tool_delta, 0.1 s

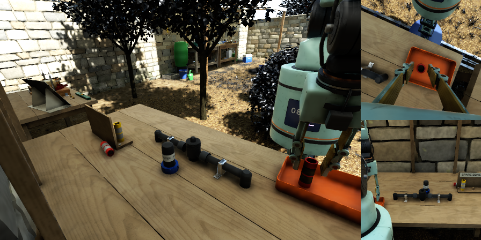R 336 328 395, 12 97 22, 88 0 -47, 52. Camera 411, -2 42 91, 100 5 0

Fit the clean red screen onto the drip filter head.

R503500488
